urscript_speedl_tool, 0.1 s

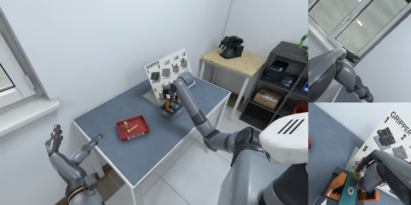R 89 685 834, 0 100 2, -62 -1 78, 9, tips 17 28 124, 25 62 125, 6 45 64, -14 43 56. L -219 379 300, 7 1 100, 99 14 -8, 96, tips 17 13 122, 29 -106 123, 6 -107 125, -18 -107 121. Camera 1582, 0 65 76, 100 0 0

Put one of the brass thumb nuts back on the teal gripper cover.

speedl(in_tool([-0.004, 0.005, 0.001, -0.03, -0.03, -0.08]), a=5) # right
rq_move(255) # right
set_thumb([-0.019, -0.066, 0.015]) # right
set_index([0.005, 0.060, 0.020]) # right
set_middle([0.000, 0.000, 0.000]) # right
set_ring([0.000, 0.000, 0.000]) # right
speedl(in_tool([0.000, 0.000, 0.000, 0.00, 0.00, 0.00]), a=5) # left
rq_move(0) # left
set_thumb([0.000, 0.000, 0.000]) # left
set_index([0.000, 0.000, 0.000]) # left
set_middle([0.000, 0.000, 0.000]) # left
set_ring([0.000, 0.000, 0.000]) # left
